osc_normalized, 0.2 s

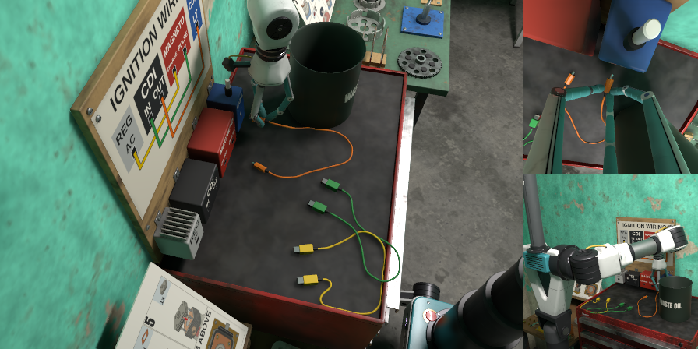R 661 -171 69, 7 -4 -100, -18 -98 3, 6, tips 0 -20 199, 4 1 200, -4 0 199. Camera 457 484 857, 17 -53 -83, -96 -29 -1

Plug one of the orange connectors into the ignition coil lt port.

[0.012, -0.001, -0.003, 0.000, 0.000, 0.000, 0.85, 0.000, 0.000, 0.000, 0.000, 0.000, 0.000, 0.000, 0.000, 0.000]
